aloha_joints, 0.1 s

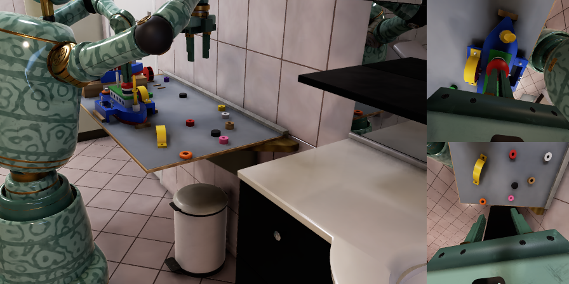R joints 158 66 -114 101 -120 141 -119, 456 -381 1071, 1 -1 -100, 98 17 0, 55. L joints 131 11 -99 113 -96 92 -26, 393 -12 925, 1 0 -100, -99 11 -1, 6. Torso joints 181. Base. Camera -289 -1381 1331, 58 71 -40, 78 -62 2
[2.293, 0.193, -1.724, 1.975, -1.680, 1.612, -0.451, 0.05, 2.758, 1.145, -1.983, 1.769, -2.101, 2.466, -2.081, 0.50, 0.181, 0.000, 0.000, 0.000]

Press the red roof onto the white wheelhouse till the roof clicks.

[2.272, 0.186, -1.743, 1.978, -1.696, 1.593, -0.437, 0.07, 2.760, 1.141, -1.984, 1.761, -2.101, 2.468, -2.087, 0.50, 0.179, 0.000, 0.000, 0.000]
